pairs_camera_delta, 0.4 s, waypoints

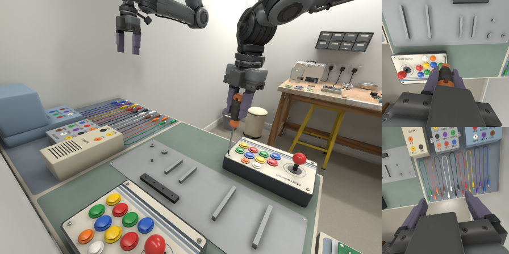R -265 -323 732, -14 93 35, -80 -31 51, 94. L 130 -45 495, -9 88 47, -65 -41 64, 32. Base. Camera 400, 4 -88 -48

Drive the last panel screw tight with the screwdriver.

R: position x=+0 y=+0 z=+1 | L: position x=+0 y=+4 z=+4 rotation rx=-2.3 ry=+47.6 rz=+25.8 grip=-9 | base forward=+0 left=+0 turn_left=+0.0
